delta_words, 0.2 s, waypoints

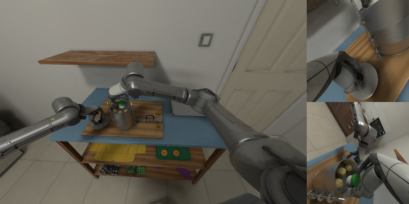R -191 370 463, -4 93 37, -99 0 -11, 30, tips 13 15 134, 17 74 136, 7 49 68, -12 47 60. L -358 519 458, 1 100 0, -37 0 -93, 30, tips 15 -28 134, 26 -73 135, 6 -74 135, -11 -44 72. Base. Head -14 38. Camera 552, 0 62 79, 100 0 0

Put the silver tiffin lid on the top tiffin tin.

R right 7 up 23 away 1 tipaway 0 open 5t499495500i500505500m500500500r500500500 L down 1 tipleft 1 close 6t500497500i500504500m500504500r500500500 B500500500
